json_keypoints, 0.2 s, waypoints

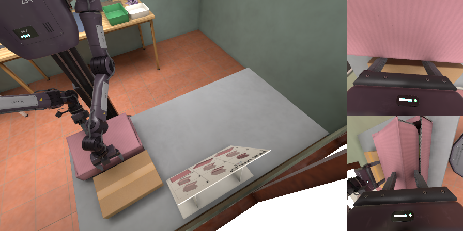R 312 -62 121, 62 -1 -79, -79 2 -62, 49. L 525 -9 65, 11 0 -99, 1 100 0, 99. Base. Camera 929 186 885, -51 23 -83, 47 88 -4
{"right": {"points": [238.0, -60.4, 215.3, 339.3, -62.1, 142.3, 285.1, -61.0, 99.7]}, "left": {"points": [512.2, -8.8, 184.3, 525.6, 50.7, 64.9, 524.9, -68.8, 65.0]}, "base": [0.0, 0.0, 0.000]}

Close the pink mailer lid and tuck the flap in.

{"right": {"points": [231.7, -58.3, 202.9, 337.3, -60.2, 136.5, 286.3, -59.1, 90.7]}, "left": {"points": [510.5, -8.9, 183.7, 524.0, 50.4, 64.3, 522.0, -69.1, 64.5]}, "base": [0.0, 0.1, 0.000]}
